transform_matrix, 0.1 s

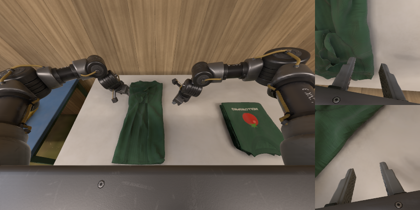R 548 -122 112, 37 18 -91, 78 -59 20, 45. L 599 223 116, 38 -8 -92, 23 97 1, 44. Base. Head 0 55. Camera 122 0 660, 57 0 -82, 0 -100 0
right matrix: 0.498 0.782 0.374 0.548 0.787 -0.589 0.184 -0.122 0.365 0.203 -0.909 0.112; gripper: 0.045
left matrix: -0.895 0.226 0.385 0.599 0.213 0.974 -0.078 0.223 -0.392 0.012 -0.920 0.116; gripper: 0.044
base: 0.000 0.000 0.000
head: -0.001 0.961

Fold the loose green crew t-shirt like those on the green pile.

right matrix: 0.498 0.782 0.374 0.548 0.787 -0.589 0.184 -0.123 0.364 0.203 -0.909 0.112
left matrix: -0.912 0.177 0.370 0.587 0.164 0.984 -0.067 0.239 -0.376 -0.001 -0.927 0.116
